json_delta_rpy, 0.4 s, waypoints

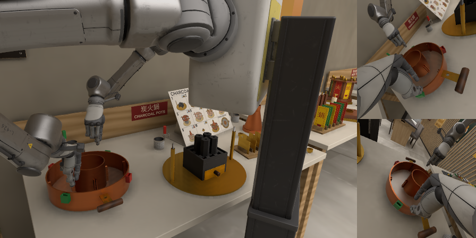R 593 -62 127, 0 0 -100, -46 89 0, 8, tips 16 33 134, 17 68 136, 7 47 80, -11 43 72. L 459 195 126, 0 0 -100, -47 88 0, 6, tips 16 -34 134, 17 -66 135, 7 -47 80, -11 -44 71. Base. Camera -109 667 577, 40 -85 -34, -90 -43 3

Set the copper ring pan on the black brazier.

{"right": {"position": {"x": 1.4, "y": 0.2, "z": -13.4}, "thumb": {"thumb_x": -0.5, "thumb_y": -0.2, "thumb_z": 0.1}, "index": {"index_x": -0.4, "index_y": 0.2, "index_z": 0.1}, "middle": {"middle_x": -0.1, "middle_y": 0.0, "middle_z": -0.9}, "ring": {"ring_x": 0.0, "ring_y": -0.3, "ring_z": -0.3}}, "left": {"position": {"x": 0.7, "y": -0.2, "z": -13.4}, "grip": 0.07, "thumb": {"thumb_x": -0.5, "thumb_y": 0.7, "thumb_z": 0.3}, "index": {"index_x": -0.4, "index_y": -2.7, "index_z": 0.6}, "middle": {"middle_x": -0.1, "middle_y": 0.0, "middle_z": -0.2}, "ring": {"ring_x": 0.0, "ring_y": 0.0, "ring_z": 0.1}}, "base": {"forward": -0.1, "left": 0.1, "turn_left": 0.0}}
